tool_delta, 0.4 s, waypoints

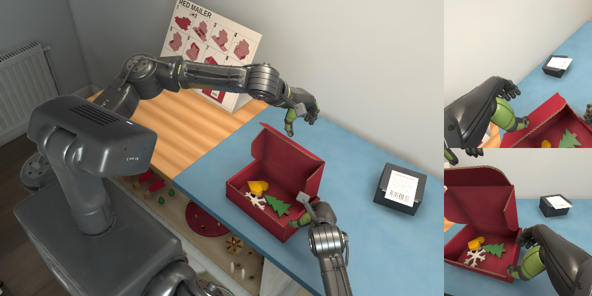R 211 938 661, -44 77 47, 76 4 65, 53, tips 15 13 124, 21 80 125, 4 81 126, -12 82 121, -28 83 109. L 204 752 815, 11 99 4, -80 11 -59, 53, tips 15 -13 124, 21 -81 125, 4 -81 125, -13 -81 121, -28 -83 109. Base. Camera 1893, 0 72 70, 100 0 0

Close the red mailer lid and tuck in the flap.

R499501500500500500501t500499500i500500500m500500500r500500500 L501499502500500500501t500500500i500500500m500501500r500500500l500500500 B500500500
